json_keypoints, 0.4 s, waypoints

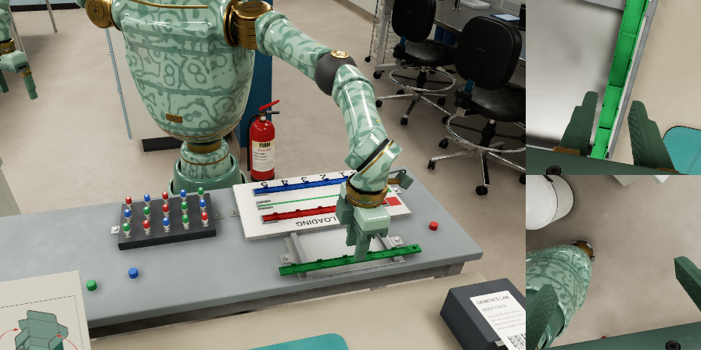R 319 -431 966, 0 0 -100, 0 -100 0, 110. L 499 638 900, 0 0 -100, 82 57 0, 30. Base. Camera 1077 692 1457, -75 -32 -57, -39 92 0
{"right": {"points": [319.2, -430.2, 1085.8, 319.7, -365.7, 965.6, 319.2, -495.7, 966.0]}, "left": {"points": [499.5, 636.9, 1020.4, 519.6, 651.9, 900.4, 478.5, 623.1, 900.4]}, "base": [0.0, 0.0, 0.000]}

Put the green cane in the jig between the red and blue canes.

{"right": {"points": [319.1, -430.2, 1085.8, 319.6, -365.6, 965.6, 319.1, -495.6, 966.1]}, "left": {"points": [500.0, 637.0, 998.4, 520.2, 652.1, 878.4, 479.1, 623.3, 878.3]}}
